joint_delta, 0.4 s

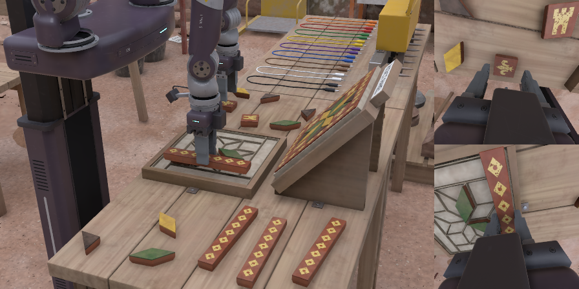R joints -16 51 19 116 -3 -5 19, 340 -105 76, -1 0 -100, 1 -100 0, 31. L joints 38 7 91 82 -51 0 12, 221 314 56, -1 0 -100, -1 -100 0, 65. Torso joints 847. Base. Camera 847 -1184 711, -36 81 -45, 92 39 -3

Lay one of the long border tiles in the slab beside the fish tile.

R498514503489503494498469 L508517526457497500495500 B500500500
